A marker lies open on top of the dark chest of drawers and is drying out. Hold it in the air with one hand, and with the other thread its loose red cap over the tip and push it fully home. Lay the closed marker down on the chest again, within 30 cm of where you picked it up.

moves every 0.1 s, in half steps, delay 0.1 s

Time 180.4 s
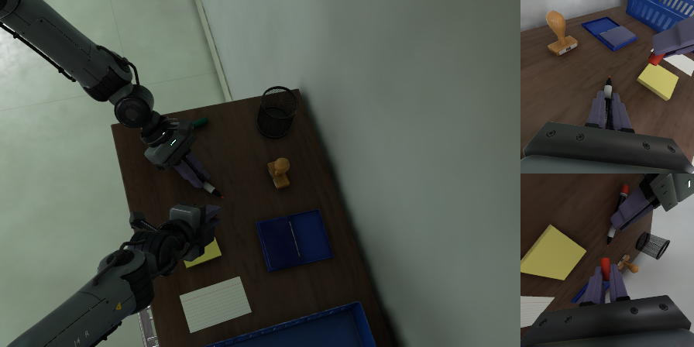C566 R511758339547568556498437578014e443667248 L505773362565561455443500418013e420666395

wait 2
R501498503506502506500 L508484479497502498500e471516479
R502494508513504513500 L503474495498504499500e426536455
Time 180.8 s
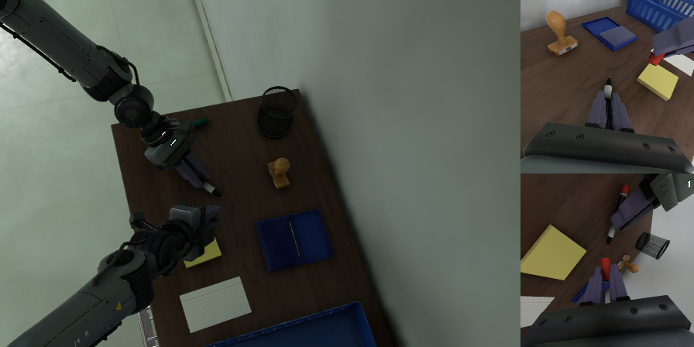C566 R511758339547568556498437578014e443667248 L505773362565561455443500418013e420666395

R504490512523504524500 L492460516507510497500
R506488520531506534500 L483444534513518491500
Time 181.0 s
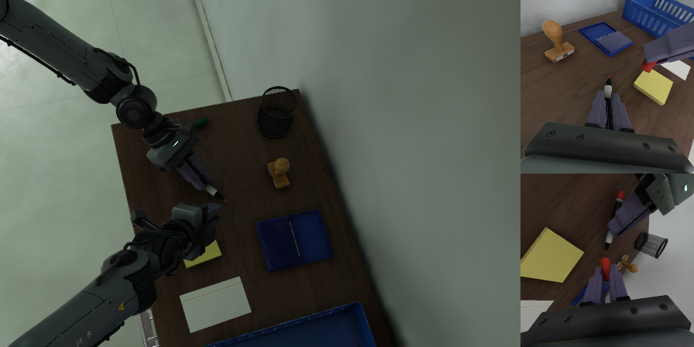C566 R511757340543567560504432574014e444667249 L505769361564561453441500420013e407672388

R509484527534508543500 L490420531515532484500
R510482525534508548500 L491414532517542480500
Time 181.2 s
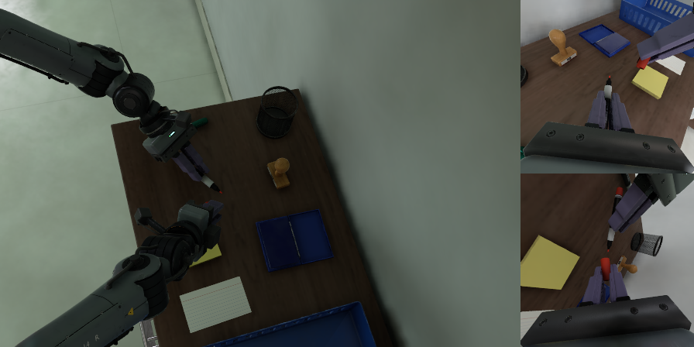C566 R512756343535565567516425564014e446667251 L503762364562561451434507425013e399675387

R510482525533506549500 L491424530517540480500
R507482526532504551500 L491442525514534483500
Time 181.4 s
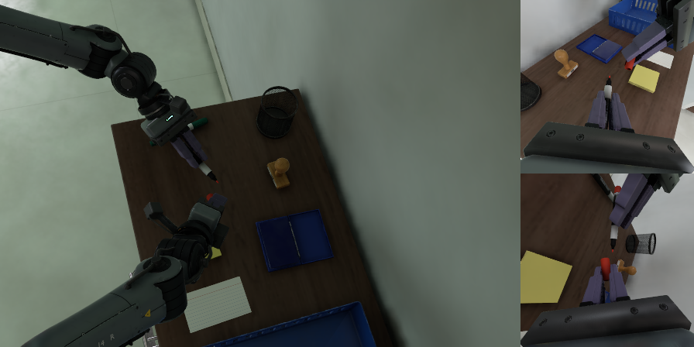C566 R513754346526562574532422553014e450666255 L502752368558560446424517438013e396676390

R508482521526504545500 L495464516506522490500
R510482521520502536500 L502482508503510495500
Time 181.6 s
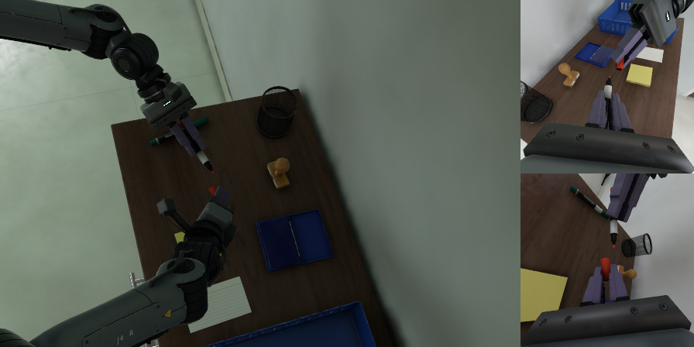C566 R514752348516556581548424544014e454665260 L501747371555560442418524448013e396676393

R506488516513500525500
R504492509506500513500
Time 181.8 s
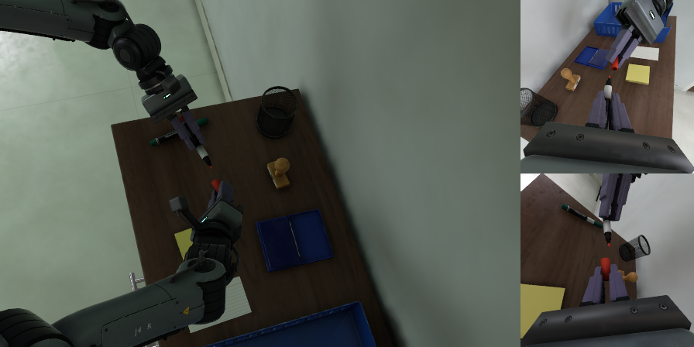C566 R515750350511553584556427539014e456664263 L501746371555560441418526449013e396676393

R502498504501500506500 L498500499
hold
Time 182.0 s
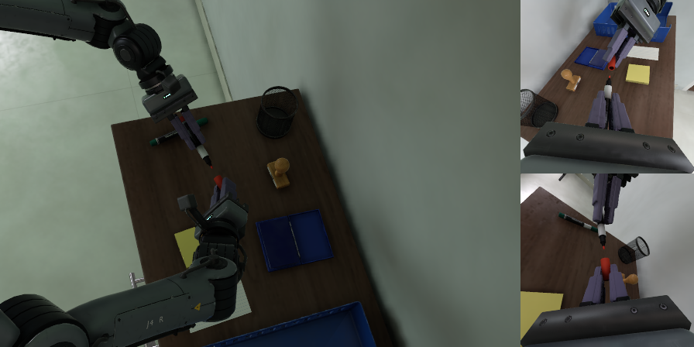C566 R515749351508551585560429537014e459663266 L501746371555560441418526450013e396676393

hold
hold
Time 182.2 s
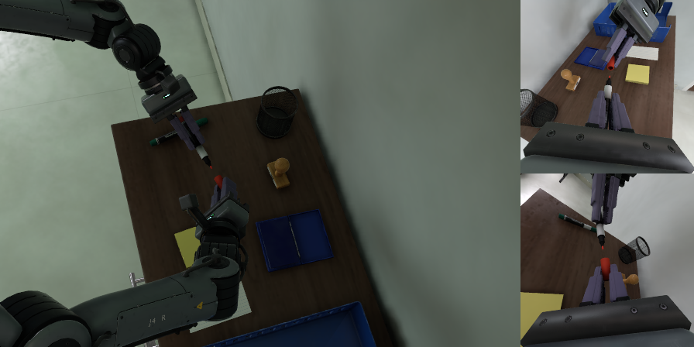C566 R515749352508551585560429537014e459663266 L501746371555560441418526450013e396676393

hold
R485502519502512501500
R473504535505522503500
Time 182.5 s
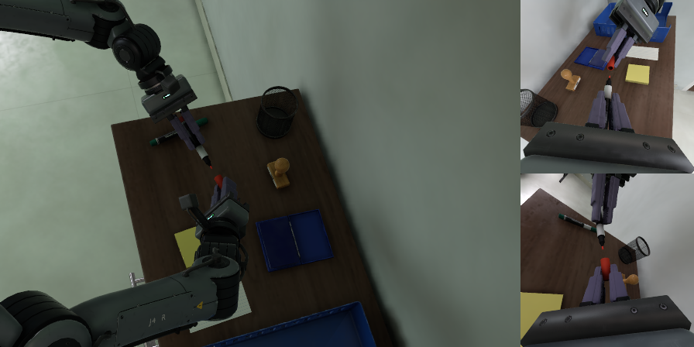C566 R516749352509551585561429537014e457664266 L501746371555560441418526450013e396676393

R470506533
R484504521503506499500
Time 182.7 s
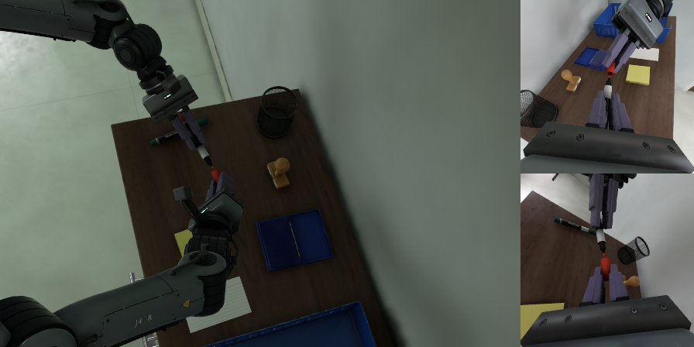C566 R513750355514550585564430531014e453666265 L501746371555560441418526450013e396676393

R497500512
R496500507500500500500
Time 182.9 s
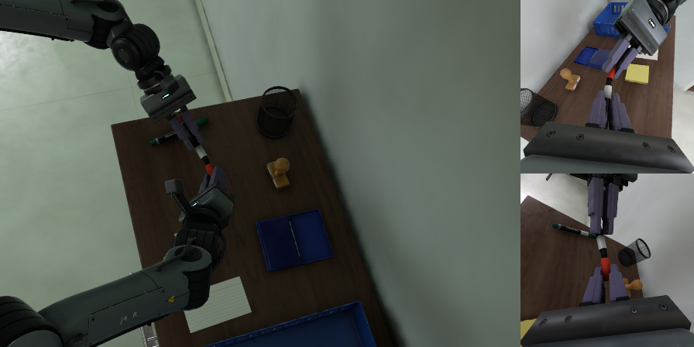C566 R511750358516549585565429529014e450668266 L501746371555560441418526450013e396676393

R497498505
R499494502
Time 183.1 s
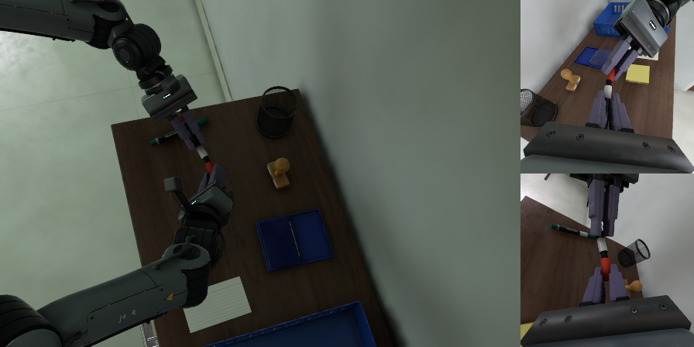C566 R510750359516549585565429529014e450668266 L501746371555560441418526450013e396676393

R501498503
R502504504
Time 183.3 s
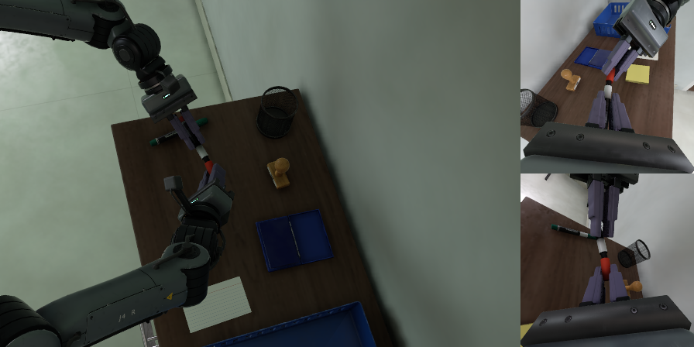C566 R510749359516550585565429529014e450668265 L501746371555560441418526450013e396676393

R502500504500498500500
R502492501498496499500
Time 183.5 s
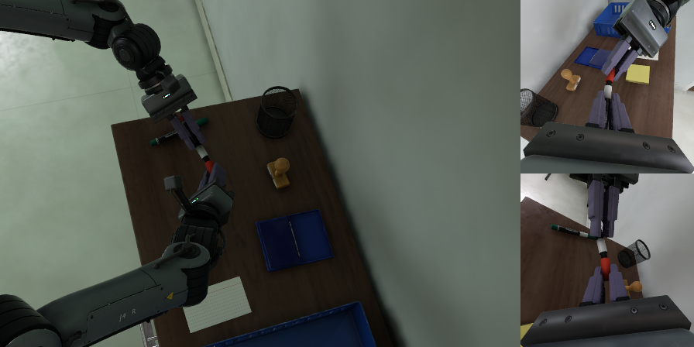C566 R510750359516549585565429529014e450668266 L501746371555560441418526449013e396676393

R501496503498494499500
R497500508498492499500
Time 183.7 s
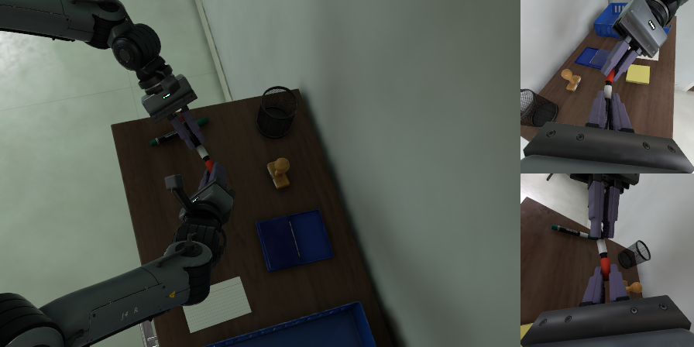C566 R510749359515550585564429531014e451668266 L501746371555559441418526449013e396676393

R495502511498490499500
R494500510498488499500
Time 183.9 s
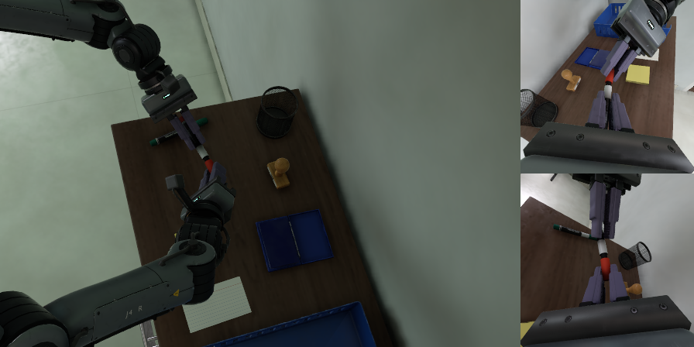C566 R510749360512551585563429533014e452667267 L501746371555559441418526449013e396676393

R497500505
R499500502
